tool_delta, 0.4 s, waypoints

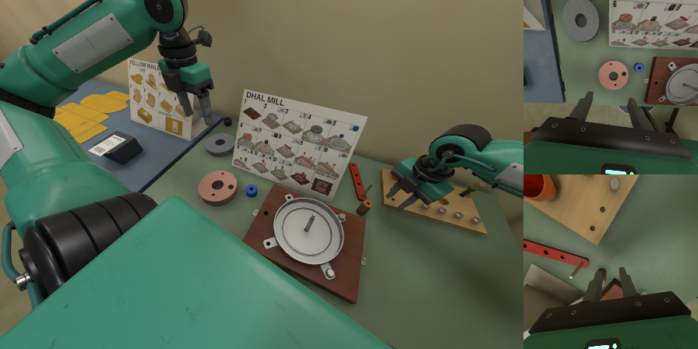R 397 441 273, 0 100 1, 37 1 -93, 31. L -165 247 409, 0 100 0, 83 0 -56, 65. Base. Camera 549, 0 76 64, 100 0 0

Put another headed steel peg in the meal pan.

R652536535499500510500 L500500500 B500500500
